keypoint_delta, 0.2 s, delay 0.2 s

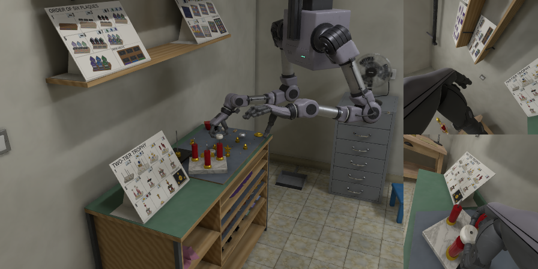R 61 807 1898, 4 99 -14, -94 0 -33, 21, tips 16 21 108, 23 71 109, 5 45 63, -12 43 56, -28 40 50. L 194 548 1395, -71 65 -26, 68 73 -1, 96, tips 15 12 123, 26 -105 124, 5 -106 125, -16 -106 122, -40 -102 103. Base. Camera 975, -2 38 92, 100 4 0

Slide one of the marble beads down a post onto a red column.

R500522500486501496514501506t502510497i499490497m500500500r500500500l500500500
